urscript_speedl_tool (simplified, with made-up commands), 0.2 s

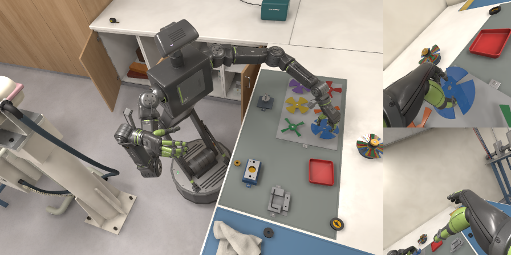R -160 777 550, 94 22 25, 31 -33 -89, 96, tips 15 -12 123, 21 106 124, 4 106 125, -13 107 122, -28 104 102. L 520 1217 833, -10 99 -8, -70 -1 72, 34, tips 15 -8 124, 16 -71 126, 6 -44 66, -9 -40 58, -21 -39 53. Base. Camera 1280, -12 79 60, 99 15 0

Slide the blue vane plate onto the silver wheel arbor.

right: speedl(in_tool([-0.002, 0.003, 0.001, 0.00, 0.00, 0.00]), a=5)
right: rq_move(0)
right: set_thumb([0.000, 0.000, 0.000])
right: set_index([0.000, 0.000, 0.000])
right: set_middle([0.000, 0.000, 0.000])
right: set_ring([0.000, 0.000, 0.000])
right: set_little([0.000, 0.000, 0.000])
left: speedl(in_tool([0.008, 0.156, -0.064, -0.01, -0.01, 0.15]), a=5)
left: rq_move(203)
left: set_thumb([0.000, -0.006, 0.000])
left: set_index([0.000, 0.000, 0.000])
left: set_middle([0.000, 0.000, -0.009])
left: set_ring([0.000, 0.000, 0.000])
left: set_little([-0.001, -0.003, -0.007])
set_base([0.000, 0.000, 0.00])
